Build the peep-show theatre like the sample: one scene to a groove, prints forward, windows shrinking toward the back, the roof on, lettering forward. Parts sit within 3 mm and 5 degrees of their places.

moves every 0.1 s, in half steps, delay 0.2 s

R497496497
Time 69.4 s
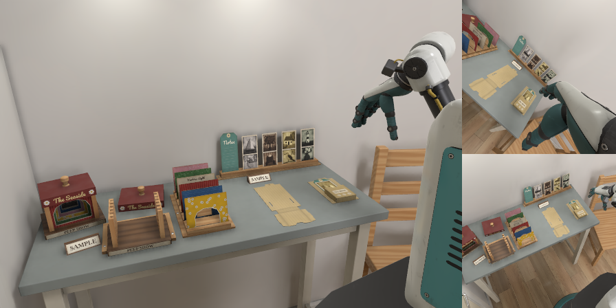C522 R590569460500600500452500588096t515488623i521606624m504606625r487607622l472604602e632585406

hold
Ri501500500r500489501l500498501
R499496498i502500500m501500500r500458494l502476507
Ri502500500m502500500r502437467l506446496
Rm502500500r503450448l507440468
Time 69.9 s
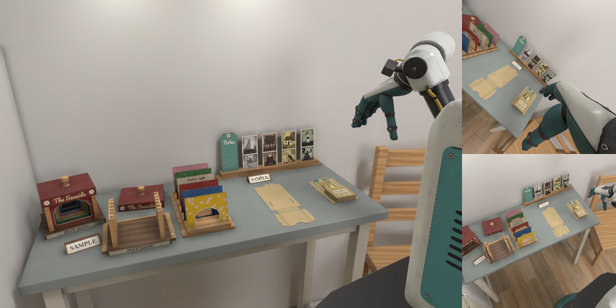C522 R590568460500600500452500588096t515488623i522605624m504606625r487589622l472597606e632585406

Rl505463455
Rl501489465
Rl500500486
Rr500501495l500501494
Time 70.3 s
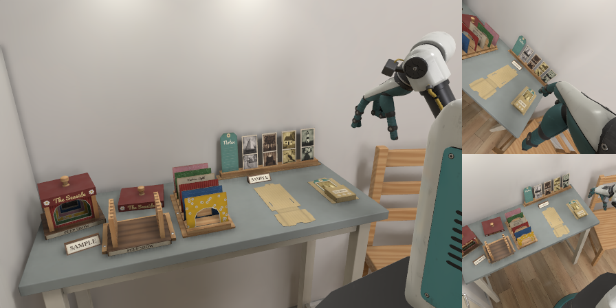C522 R590568460500600500452500588096t515488623i523606624m506606625r490539571l479538566e633585406

R497490497
R497474497r500500498e504480499
R499456496r500500499e499462496
R499442496502500499500e498448494
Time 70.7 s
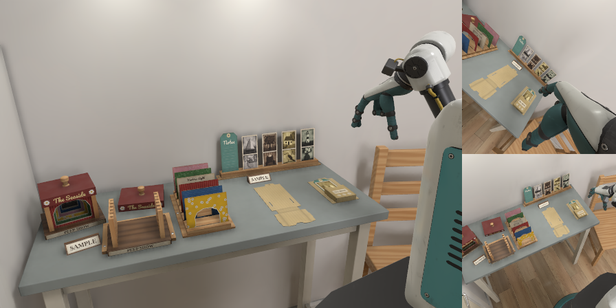C522 R590567460500600500452500588096t515488623i523606624m506606625r490540567l479539560e632584406

R499446496e496450493
R498458499e499456490
R498474499e503468489
R498490499
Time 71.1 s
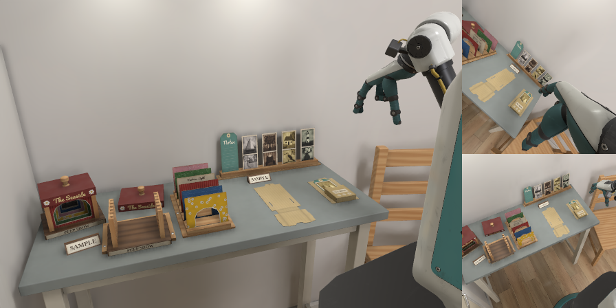C522 R590557460500600501452500588096t515488623i523606624m506606625r490540566l479539560e630574405

hold
R498498499
R498494499500500500500
hold
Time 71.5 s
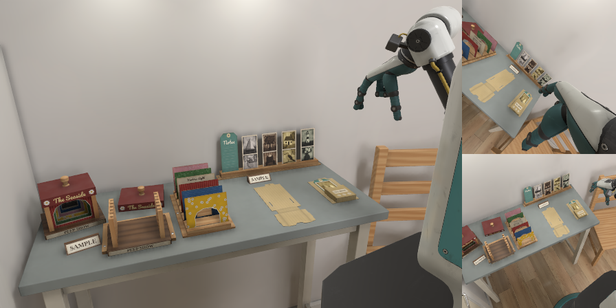C522 R590556460500600500452500588096t515488623i523606624m506606625r490540566l479539560e630573404

hold
B500500505
B500499514
B501497525
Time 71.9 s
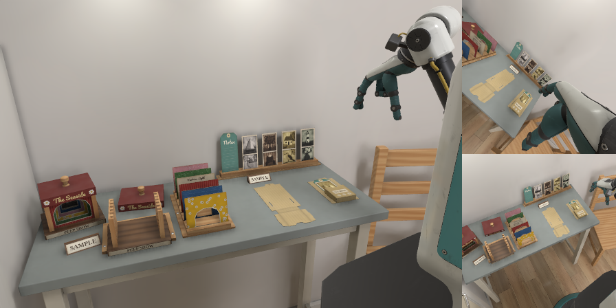C522 R590556461500600500452500588096t515488623i523606624m506606625r490540566l479539560e630573404

B502496535
B502495545
B502494555
B502494563
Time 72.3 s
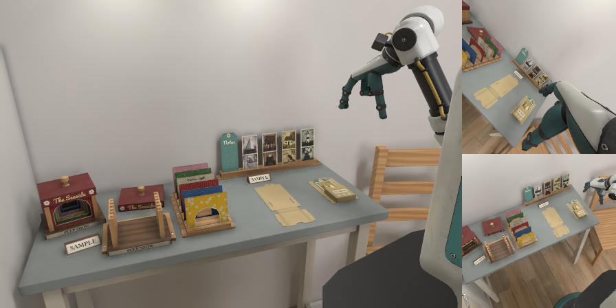C522 R579556462500600500445500584096t515488623i523606624m506606625r490540566l479539560e625573409

B502493569
B503493575
B503492580
B503492581
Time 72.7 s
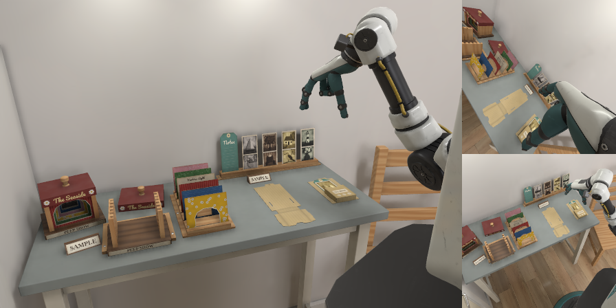C522 R550556463500600500429500570096t515488623i523606624m506606625r490540566l479539560e604573421

B503491583
B504492582
B503492580
B503492578
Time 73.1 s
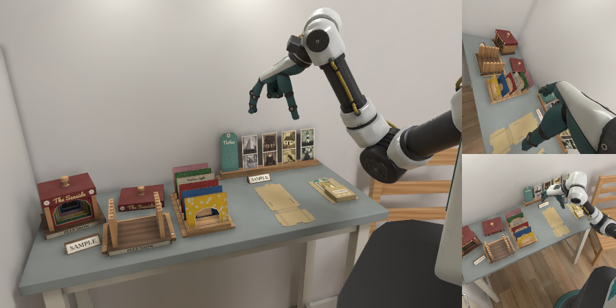C522 R518556457500600500414500551096t515488623i523606624m506606625r490540566l479539560e581573429

B503493572
B503493566
B502494559
B501495550
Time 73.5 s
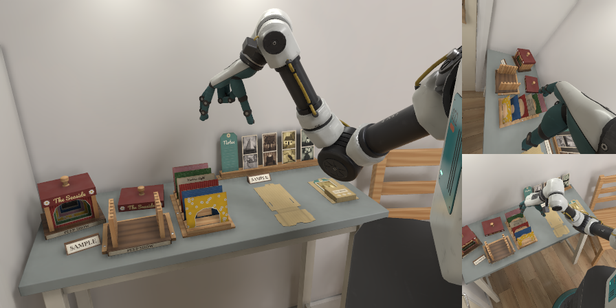C522 R494556446500600500406500534096t515488623i523606624m506606625r490540566l479539560e563573430

B501496541
B501497531
B501498519
B500499509
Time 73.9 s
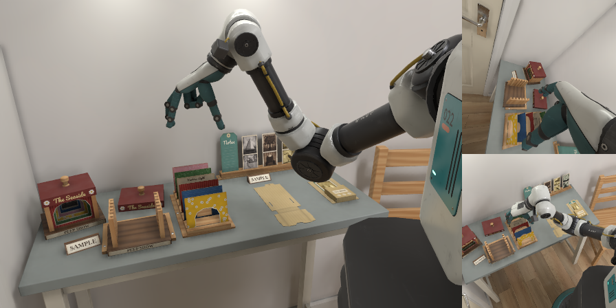C522 R477556434500600500402500519096t515488623i523606624m506606625r490540566l479539560e546573429

hold
hold
hold
hold
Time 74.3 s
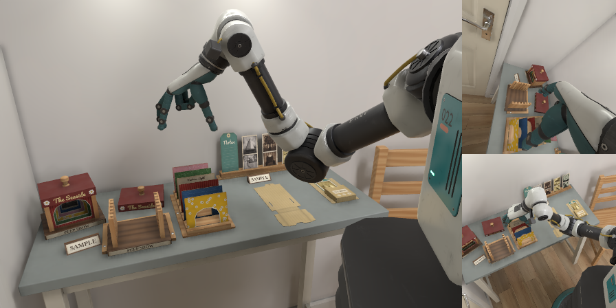C522 R476556433500600500402500518096t515488623i523606624m506606625r490540566l479539560e544573429

hold
R501500502498504501500t500510501i500486501m500489500
R501506510497512503500t500512501i500485501m500488500
R502514522493522504500t500514501i501488500m500488500
R502522532489530505500t500512500i501489500m500488500
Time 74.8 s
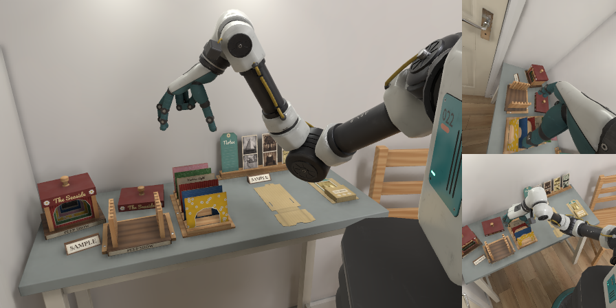C522 R476556434500600499402500520090t515493624i523597626m506600625r490540566l479539560e545573429

R503526541487536507500t500512500i500488500m500488500
R503528543487538507500t500512500i500488500m500488500
R503528543486540508500t500511500i500488500m500488500
R501528543486540508500t500510500i500488500m500488500
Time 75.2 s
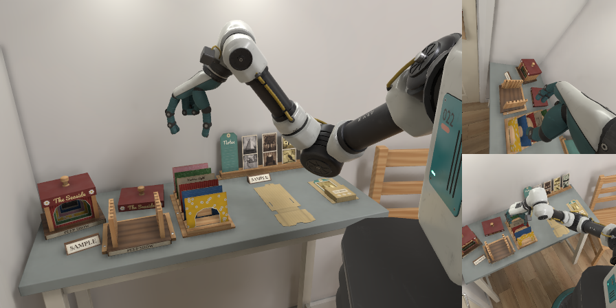C522 R476562442494599492410498543055t515511624i524579625m506583625r490540566l479539560e556572436

R501530543486540508500t500509500i500488500m500488500
R501530543487540507500t500509500i500487500m500488500
R501530541487540507500t500510500i500494500m500488500
R501528543487540507500t500511500i500494500m500494500
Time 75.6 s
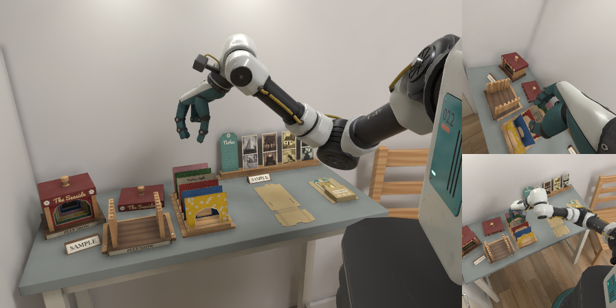C522 R476569451486598484425500566028t515523625i524564626m506567626r490540566l479539560e566571440

R503530543486540508500t500507500i500498500
R503530543486540508500t501507498i499494498m500496498r500500499l500500499
R503532541486540508500t500503500i500499500m500497500r500501500l501500500
R502538539487538507500t500508498i499496499m500496499r500500499l500500499
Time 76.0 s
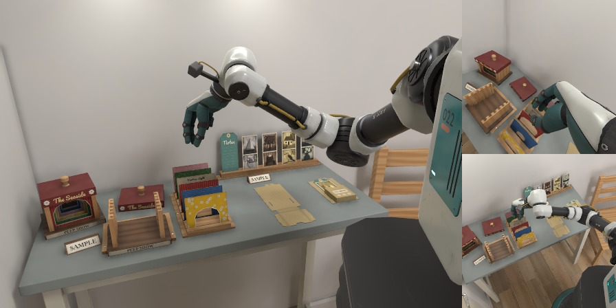C522 R476575459476595480445504584011t515534624i524558625m506560625r490540566l479539560e571570442

R502556531489534505500t501514495i499493498m500494497r500500497l500500497
R504572522491530505500t500499500i500502500m500501500r499500500l500500501
R504566507495518503500t499494502r500500501l500500501
R504548499499508502500
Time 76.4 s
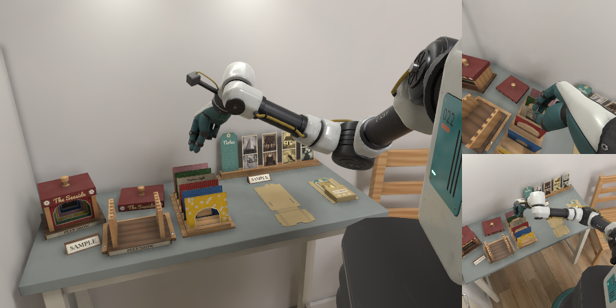C522 R476586466467592479466510594000t516543622i523554624m506555623r490540564l479539558e573574439

R503522495
hold
R501496496500500500500
hold
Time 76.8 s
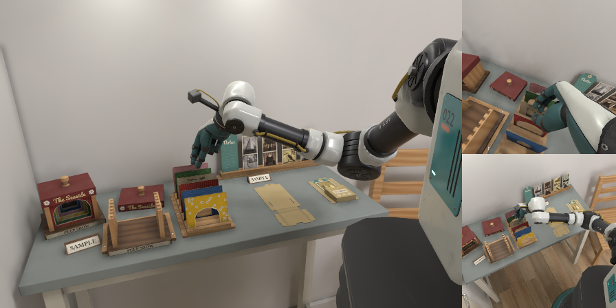C522 R476593466465591479470510595008t515536624i524559625m506559625r490540566l478539559e575577436

R499496498
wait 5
R501494496
R501492496
hold
hold
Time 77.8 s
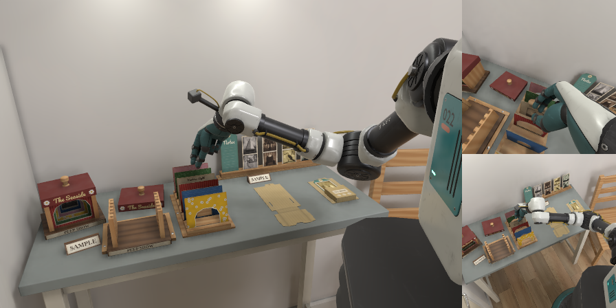C522 R476592466465591479470510595008t515536624i524559625m506559625r490540566l478539559e574577436

hold
R501506496
R500518494
R501536489
R503548487
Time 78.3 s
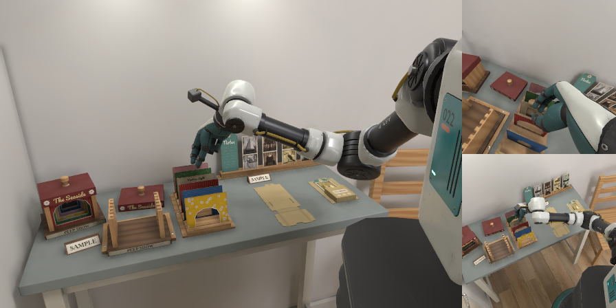C522 R476593466465591479470510595008t515536624i524559625m506559625r490540566l478539559e575578436

R503550489
R504542491
R502530491
R502522491
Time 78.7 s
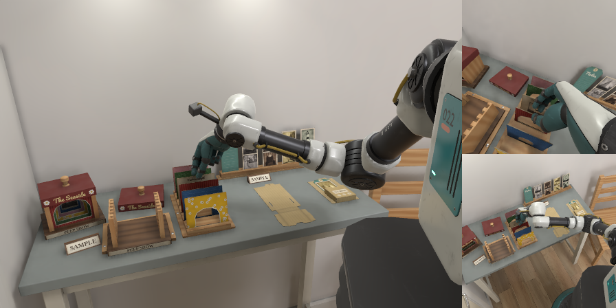C522 R476602464465591479470510595008t515536624i524559625m506559625r490540566l478539559e576582431

R501510496
hold
hold
hold
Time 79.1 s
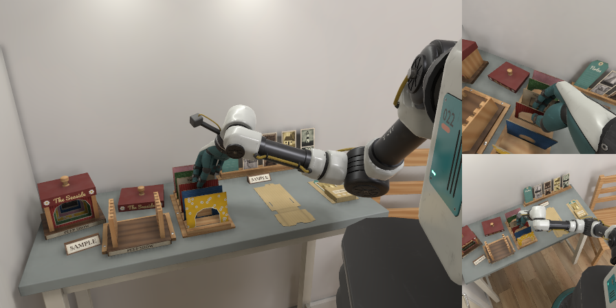C522 R477607463465591479470510595008t515536624i524559625m506559625r490540566l478539559e577584429

hold
Rt500505500i500496500m500496500
R501498498
Ri500495500m500496500
Rt500504500i500495500m500496500
Rt500499500i500495500m500496500
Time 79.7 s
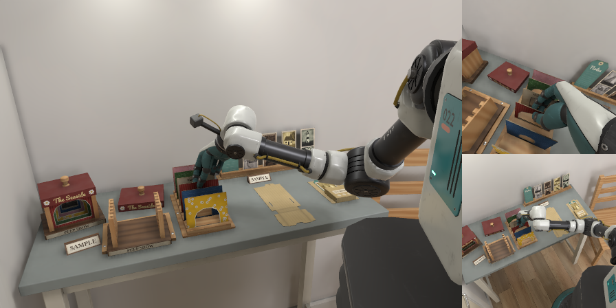C522 R477607463465591479470510595000t515540624i524555625m506555625r490540566l478539559e577584429

R499496498t501505498i499498499m500499499
R499490498t501512496i499497498m500497498r500500497l501500498
R498480501t502518493i498496497m500496497
R499460502502500499500t502515494i498494497r500500497l501501497
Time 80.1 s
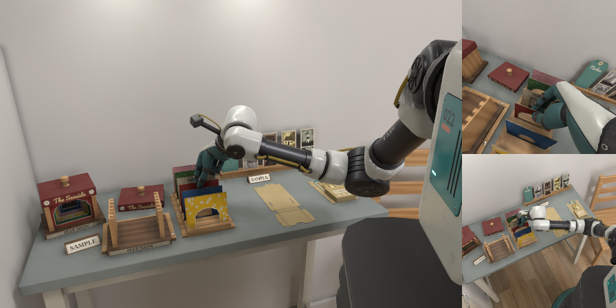C522 R477607463465591479470510595000t515539624i524553626m506553625r490540566l478539559e577584430

R499440502504500501500i498492497m499493497r500500497
R498412501511500503500r500500497l500500498
R499394496516500504500r500500497l500500498
R492386484516500506500
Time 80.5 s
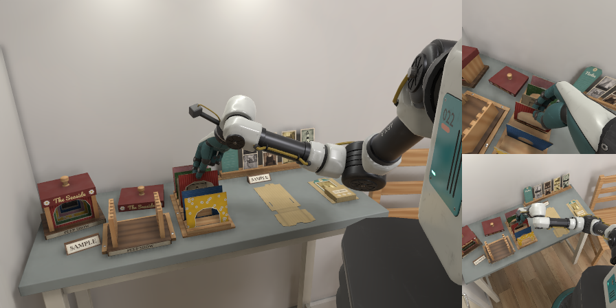C522 R476596464465592482470507595000t515542624i523554625m506553625r490540561l479540556e575580433

R479394468516500504500r500501497l500501498
R461430448511500503500
R446464429507502502500l500501498
R436490416r499501498l500501498
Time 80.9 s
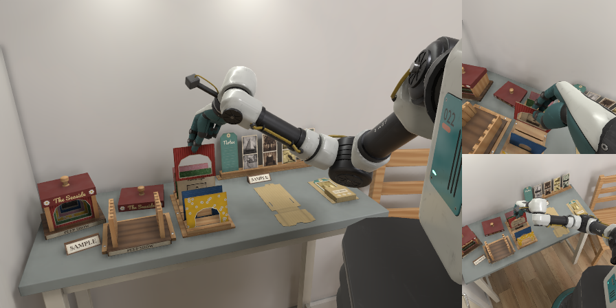C522 R473577460462592491470496595000t515542624i523553625m506553625r491541558l479541553e563582429

R432498408502502499500
R431502404502502499500
R431504403502504501500t501514495r500502499
R431506411
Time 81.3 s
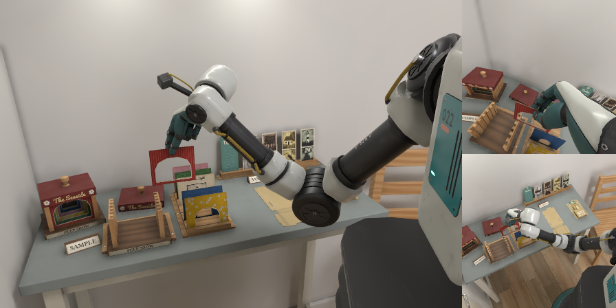C522 R459576443461592493471495596000t515542624i523553625m506553625r490541556l478542551e540589402

R431510421502502501500
R442510445
R456510466
R476504486
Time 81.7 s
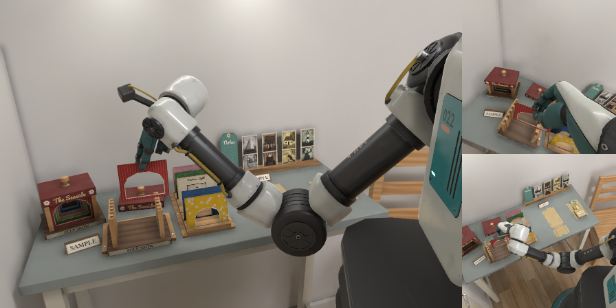C522 R447578429461592495473494596000t515542624i523553625m506553625r490543556l478542551e531587385

hold
hold
hold
hold
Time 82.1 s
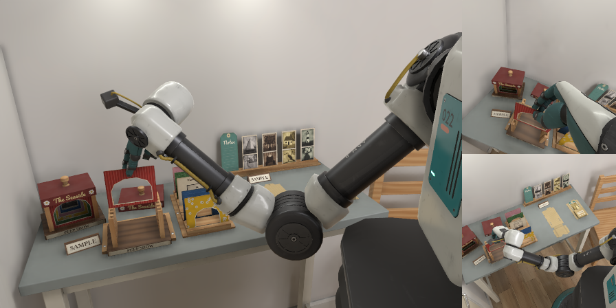C522 R443579426461592495473493596000t515542624i523553625m506553625r490543556l478542551e528585380

hold
R501498498
hold
hold
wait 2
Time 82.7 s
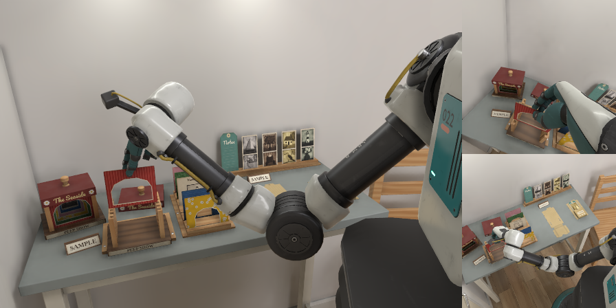C522 R443580426460592495473493596000t515542624i523553625m506553625r490543556l478542551e528585380

hold
R503496497
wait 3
R503508495504500499500
R504518493508498500500
R504528493508498500500
R501530498
R502546499
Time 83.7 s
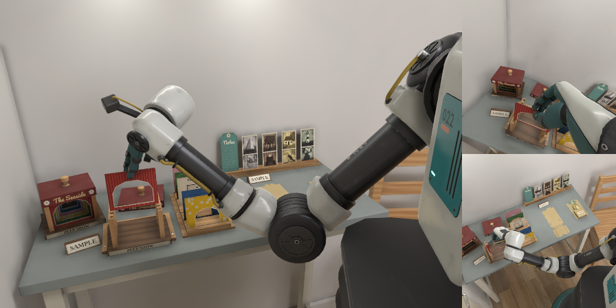C522 R443582426461592498472490595000t515542624i523553625m506553625r490543556l478542551e530587378

R502558499
R501572498
R501572498
R501560498
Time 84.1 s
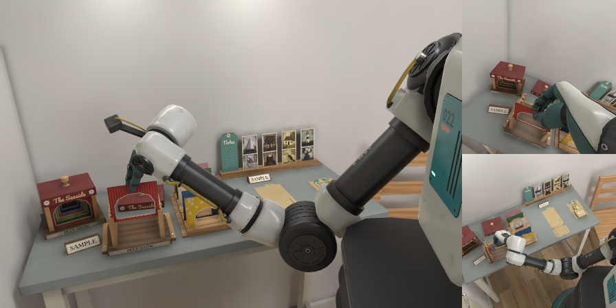C522 R443592426461592499472489595000t515542624i523553625m506553625r490543556l478542551e535591377

R503538497
R503516497
hold
hold
